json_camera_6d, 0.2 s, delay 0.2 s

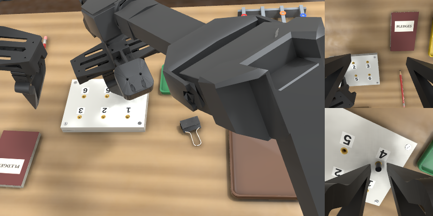R -59 -31 716, 13 60 79, 91 -38 14, 19. L -209 -16 560, 11 58 81, -97 -10 20, 66. Camera 592, -11 -57 -81
{"right": {"position": [-0.059, -0.031, 0.716], "rotation": [-0.390, -0.705, 0.592, 0.912, -0.385, 0.143], "gripper": 0.019}, "left": {"position": [-0.209, -0.016, 0.560], "rotation": [-0.200, 0.810, -0.552, -0.974, -0.102, 0.202], "gripper": 0.066}}

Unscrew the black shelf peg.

{"right": {"position": [-0.059, -0.031, 0.716], "rotation": [-0.332, -0.727, 0.601, 0.935, -0.340, 0.105], "gripper": 0.020}, "left": {"position": [-0.209, -0.016, 0.560], "rotation": [-0.200, 0.809, -0.552, -0.974, -0.102, 0.202], "gripper": 0.066}}
